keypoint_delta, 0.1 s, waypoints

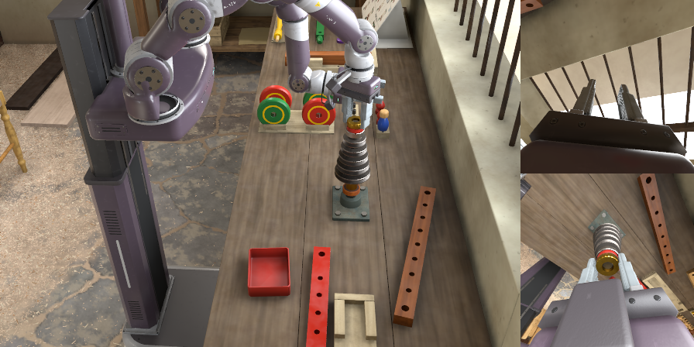R 204 790 1236, 1 100 1, 78 0 -63, 40. L 294 818 1418, 97 10 -22, 24 -45 86, 42. Base. Camera 1869, -3 61 79, 100 5 0

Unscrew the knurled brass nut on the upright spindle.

R497500498496500459502500536 L499498499500501501500501501 B500500500
